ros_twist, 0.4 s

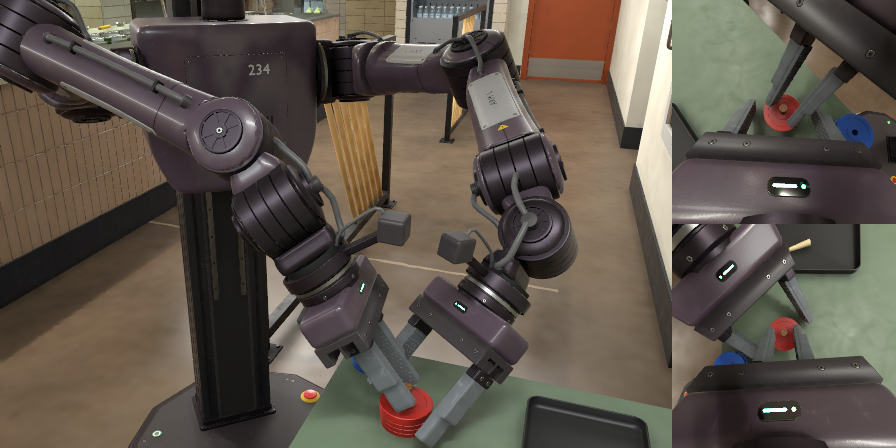R 689 20 42, 33 47 -82, 82 -57 0, 26. L 690 23 21, 6 -70 -71, -100 -9 0, 80. Camera 1122 -221 414, -86 34 -38, 37 93 0

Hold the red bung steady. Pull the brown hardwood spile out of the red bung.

right_twist: {linear: {x: 0.000, y: 0.000, z: 0.000}, angular: {x: 0.00, y: 0.00, z: 0.00}}
right_gripper: {position: 0.000}
left_twist: {linear: {x: 0.000, y: -0.001, z: 0.000}, angular: {x: 0.00, y: 0.00, z: 0.00}}
left_gripper: {position: 0.040}
